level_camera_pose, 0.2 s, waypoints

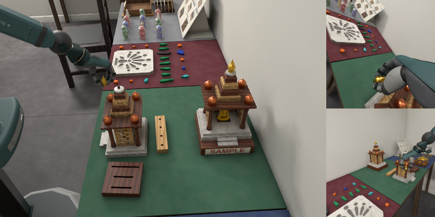R -254 598 845, 0 100 0, 88 0 48, 14, tips 15 32 124, 24 61 125, 7 62 126. Base. Camera 766, -2 66 75, 100 4 0
R437650461500600500588500548014t500500500i500500500m500500500 B500500500

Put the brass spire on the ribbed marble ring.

R437636461500600500588500548000t500506498i500498499m500496499
